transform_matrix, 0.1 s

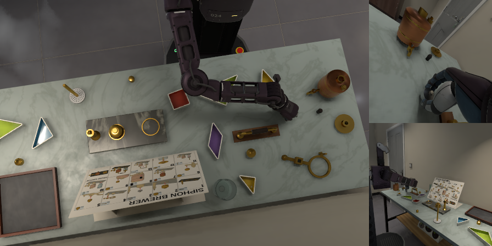R 406 252 24, 0 0 -100, 35 94 0, 22, tips 13 22 104, 20 56 105, 5 57 105, -8 34 51, -17 33 47. Base. Camera 677 -135 1266, -18 0 -98, -1 100 0
matrix: -0.935 0.355 -0.001 0.406 0.355 0.935 0.003 0.252 0.002 0.003 -1.000 0.024; gripper: 0.022; thumb: 0.013 0.022 0.104; index: 0.020 0.056 0.105; middle: 0.005 0.057 0.105; ring: -0.008 0.034 0.051; little: -0.017 0.033 0.047
base: 0.000 0.000 0.000

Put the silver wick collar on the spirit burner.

matrix: -0.935 0.355 0.000 0.407 0.355 0.935 0.003 0.252 0.001 0.003 -1.000 0.045; gripper: 0.007; thumb: 0.014 0.036 0.100; index: 0.019 0.047 0.103; middle: 0.005 0.049 0.102; ring: -0.008 0.034 0.049; little: -0.017 0.033 0.045
